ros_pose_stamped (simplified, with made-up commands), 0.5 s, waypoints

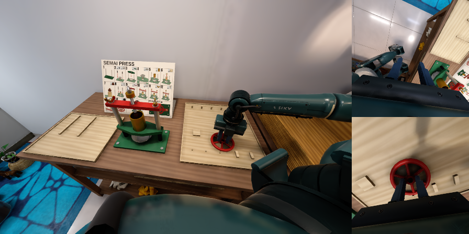R 320 -365 31, -1 -1 -100, -69 -73 1, 26. L 326 271 301, 0 0 -100, 91 -41 0, 42. Base. Head -24 42. Camera 106 -34 466, 68 -30 -67, -41 -91 0
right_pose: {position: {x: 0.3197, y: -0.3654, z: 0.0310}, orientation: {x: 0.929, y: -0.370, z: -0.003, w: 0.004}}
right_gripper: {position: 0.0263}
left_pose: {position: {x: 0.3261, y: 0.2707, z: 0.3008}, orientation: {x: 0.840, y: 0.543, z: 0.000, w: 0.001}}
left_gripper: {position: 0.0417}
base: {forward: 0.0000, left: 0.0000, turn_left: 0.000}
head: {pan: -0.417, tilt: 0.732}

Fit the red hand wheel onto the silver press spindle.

right_pose: {position: {x: 0.3607, y: -0.2778, z: 0.1599}, orientation: {x: 0.962, y: -0.273, z: -0.001, w: 0.004}}
right_gripper: {position: 0.0000}
left_pose: {position: {x: 0.3259, y: 0.2708, z: 0.3009}, orientation: {x: 0.840, y: 0.543, z: 0.001, w: 0.001}}
